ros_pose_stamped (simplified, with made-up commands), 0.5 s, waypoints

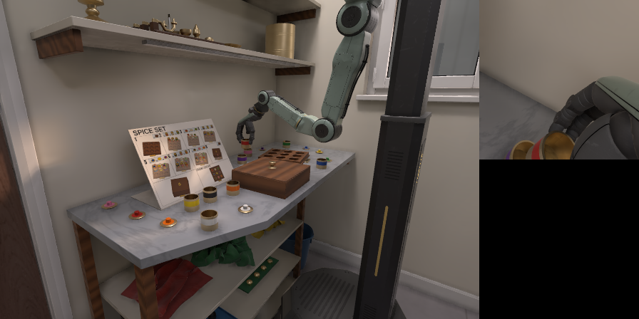R 600 -21 129, 0 1 -100, 99 -14 0, 45, tips 19 23 148, 31 86 150, 8 87 150, -13 50 68. Base. Camera -236 1053 402, 61 -74 -27, -77 -63 0
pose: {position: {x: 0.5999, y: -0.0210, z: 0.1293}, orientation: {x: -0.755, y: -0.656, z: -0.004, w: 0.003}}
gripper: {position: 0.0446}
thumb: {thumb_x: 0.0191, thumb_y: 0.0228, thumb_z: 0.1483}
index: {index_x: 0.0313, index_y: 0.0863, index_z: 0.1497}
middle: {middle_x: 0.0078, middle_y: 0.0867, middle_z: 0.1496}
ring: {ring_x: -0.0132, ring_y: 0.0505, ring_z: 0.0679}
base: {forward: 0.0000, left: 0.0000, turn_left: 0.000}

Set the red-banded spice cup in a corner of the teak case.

pose: {position: {x: 0.5506, y: -0.1387, z: 0.1264}, orientation: {x: -0.815, y: -0.580, z: 0.000, w: 0.001}}
gripper: {position: 0.0297}
thumb: {thumb_x: 0.0204, thumb_y: 0.0333, thumb_z: 0.1470}
index: {index_x: 0.0306, index_y: 0.0811, index_z: 0.1486}
middle: {middle_x: 0.0084, middle_y: 0.0812, middle_z: 0.1478}
ring: {ring_x: -0.0142, ring_y: 0.0514, ring_z: 0.0671}
base: {forward: 0.0001, left: 0.0000, turn_left: 0.000}
